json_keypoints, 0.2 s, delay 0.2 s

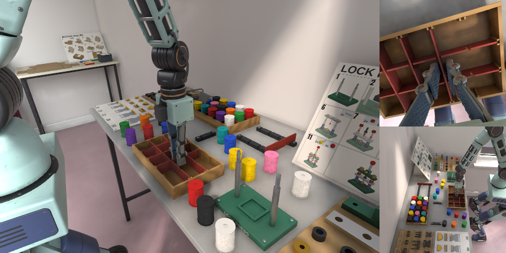R 382 78 818, -1 0 -100, 11 -99 0, 16. Base. Camera 168 -449 1184, 39 81 -43, 89 -46 -5
{"arm": {"points": [383.2, 77.7, 938.4, 380.4, 95.8, 818.5, 384.4, 60.1, 818.4]}, "base": [0.0, 0.0, 0.000]}

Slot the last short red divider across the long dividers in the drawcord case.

{"arm": {"points": [419.6, 68.2, 983.0, 416.0, 95.3, 863.1, 421.9, 41.6, 863.0]}, "base": [-0.1, 0.1, 0.000]}
